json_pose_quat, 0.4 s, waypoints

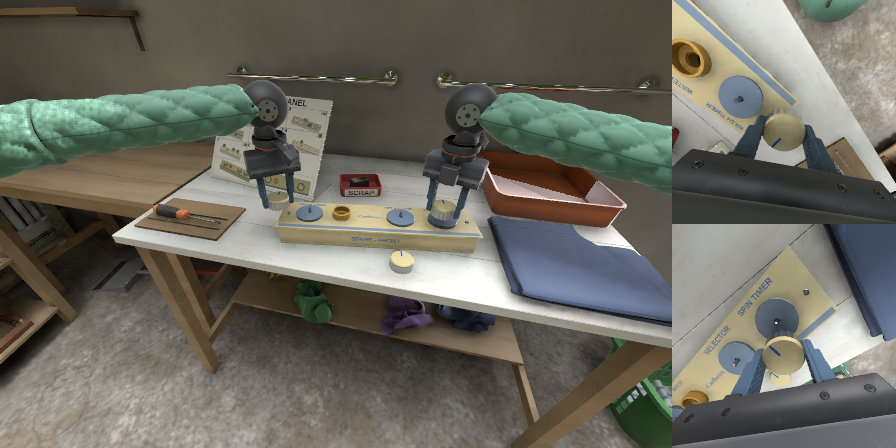R 681 -195 109, -1 0 -100, -53 -85 0, 50. L 692 186 109, 0 0 -100, -48 88 0, 50. Base. Camera 150 7 439, 81 6 -59, 8 -100 0
{"right": {"position": [0.681, -0.195, 0.109], "rotation": [0.001, 0.961, -0.276, -0.004], "gripper": 0.050}, "left": {"position": [0.692, 0.186, 0.109], "rotation": [0.001, 0.248, -0.969, -0.002], "gripper": 0.050}, "base": [0.000, 0.000, 0.000]}

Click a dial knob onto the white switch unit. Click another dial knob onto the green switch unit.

{"right": {"position": [0.686, -0.196, 0.108], "rotation": [0.000, 0.961, -0.277, 0.000], "gripper": 0.040}, "left": {"position": [0.690, 0.103, 0.108], "rotation": [0.000, 0.246, -0.969, 0.000], "gripper": 0.040}}
